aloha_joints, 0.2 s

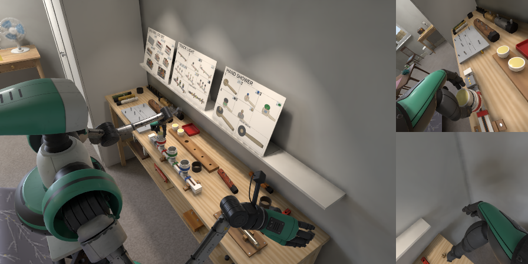R joints 14 42 27 115 27 -83 78, 501 -499 449, 73 25 -64, 34 -94 1, 96, tips 15 -12 123, 21 106 124, 4 106 125, -13 107 122, -28 104 102. L joints 43 27 -19 56 -4 -97 95, 546 472 147, 2 0 -100, 15 -99 1, 49, tips 15 -15 125, 24 -79 125, 7 -79 126, -10 -40 66, -22 -40 59. Torso joints 395. Base. Camera 9 -760 1096, 45 68 -58, 84 -54 1
[0.756, 0.471, -0.328, 0.970, -0.077, -1.688, 1.651, 0.51, 0.015, -0.015, 0.125, 0.024, -0.079, 0.125, 0.007, -0.079, 0.126, -0.010, -0.040, 0.066, -0.022, -0.040, 0.059, 0.247, 0.735, 0.467, 2.014, 0.473, -1.443, 1.366, 1.00, 0.015, -0.012, 0.123, 0.021, 0.106, 0.124, 0.004, 0.106, 0.125, -0.013, 0.107, 0.122, -0.028, 0.104, 0.102, 0.395, 0.000, 0.000, 0.000]

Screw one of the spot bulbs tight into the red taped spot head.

[0.868, 0.403, -0.315, 0.775, -0.127, -1.737, 1.789, 0.51, 0.015, -0.015, 0.125, 0.024, -0.079, 0.125, 0.007, -0.079, 0.126, -0.010, -0.040, 0.066, -0.021, -0.040, 0.060, 0.246, 0.734, 0.469, 2.016, 0.474, -1.444, 1.366, 1.00, 0.015, -0.012, 0.123, 0.021, 0.106, 0.124, 0.004, 0.106, 0.125, -0.013, 0.107, 0.122, -0.028, 0.104, 0.102, 0.395, 0.000, 0.000, 0.000]
